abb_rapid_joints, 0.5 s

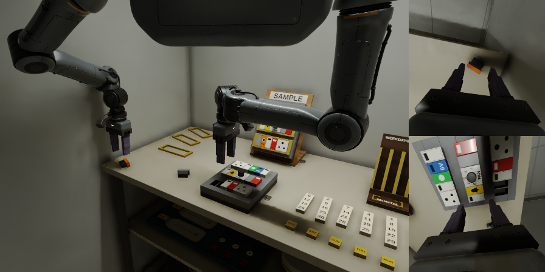R joints 1 8 -59 104 38 -99 -39, 285 4 108, 1 0 -100, -87 50 0, 55. L joints 22 57 -46 86 -70 -29 71, 381 421 75, -2 2 -100, 48 88 0, 54. Torso joints 595. Base. Camera -560 -12 500, 93 10 -35, 10 -99 -1
T_ROB_R: MoveAbsJ [1.4,8.3,-58.5,103.6,37.9,-98.6,-39.2], vmax, fine, tool0;
T_ROB_R: g_MoveTo 54.7;
T_ROB_L: MoveAbsJ [22.5,57.3,-45.9,85.9,-69.5,-29.2,71.4], vmax, fine, tool0;
T_ROB_L: g_MoveTo 53.8;
Set_torso [595.3];
Set_base [0.0,0.0,0.0];

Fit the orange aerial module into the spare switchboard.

T_ROB_R: MoveAbsJ [1.3,8.2,-58.4,103.5,37.9,-98.6,-39.2], vmax, fine, tool0;
T_ROB_L: MoveAbsJ [29.3,51.8,-53.8,78.0,-73.5,-34.9,49.0], vmax, fine, tool0;
Set_base [-0.1,-0.1,0.0];
